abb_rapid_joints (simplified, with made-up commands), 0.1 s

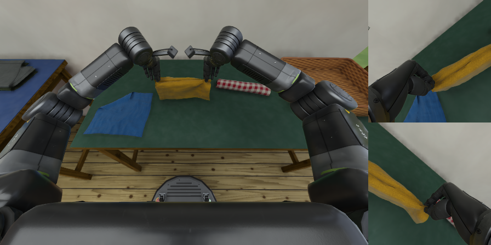R joints 80 30 -69 97 46 -86 59, 577 -104 953, 1 -1 -100, 100 1 1, 0, tips 15 36 124, 21 48 125, 6 49 124, -13 47 122, -28 49 109. L joints 73 30 -59 99 42 -91 55, 573 122 953, 1 0 -100, -100 -1 -1, 0, tips 14 -41 124, 20 -47 125, 4 -51 125, -13 -47 122, -28 -49 109. Torso joints 258. Base. Head 0 54. Camera 101 0 1332, 52 0 -85, 0 -100 0
T_ROB_R: MoveAbsJ [80.2,30.1,-68.8,96.8,46.2,-86.3,58.9], v10, fine, tool0;
T_ROB_R: g_MoveTo 0.0;
T_ROB_R: Set_thumb [15.0,36.1,124.5];
T_ROB_R: Set_index [20.7,48.0,124.9];
T_ROB_R: Set_middle [5.7,48.5,124.0];
T_ROB_R: Set_ring [-12.5,46.7,122.0];
T_ROB_R: Set_little [-27.7,48.7,109.4];
T_ROB_L: MoveAbsJ [73.3,30.2,-59.3,98.7,41.6,-91.0,54.8], v10, fine, tool0;
T_ROB_L: g_MoveTo 0.0;
T_ROB_L: Set_thumb [14.1,-41.0,124.0];
T_ROB_L: Set_index [20.2,-47.5,124.7];
T_ROB_L: Set_middle [4.4,-50.9,125.2];
T_ROB_L: Set_ring [-12.7,-46.7,121.7];
T_ROB_L: Set_little [-27.9,-49.0,109.4];
Set_torso [258.0];
Set_base [0.0,0.0,0.0];
Set_head [-0.1,54.4];

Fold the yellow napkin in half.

T_ROB_R: MoveAbsJ [77.4,33.2,-69.7,105.8,41.7,-87.2,64.1], v400, fine, tool0;
T_ROB_R: Set_thumb [19.8,70.5,107.8];
T_ROB_R: Set_index [18.9,29.1,115.6];
T_ROB_R: Set_middle [5.2,41.5,120.0];
T_ROB_R: Set_ring [-12.5,46.6,122.0];
T_ROB_R: Set_little [-27.6,49.1,109.4];
T_ROB_L: MoveAbsJ [70.7,33.2,-60.8,107.1,38.4,-91.8,59.6], v400, fine, tool0;
T_ROB_L: Set_thumb [19.6,-73.2,107.5];
T_ROB_L: Set_index [19.3,-31.0,116.7];
T_ROB_L: Set_middle [4.7,-41.3,120.7];
T_ROB_L: Set_ring [-12.7,-47.4,121.6];
T_ROB_L: Set_little [-27.8,-49.2,109.3];
Set_torso [256.9];
Set_base [0.0,-0.2,0.0];
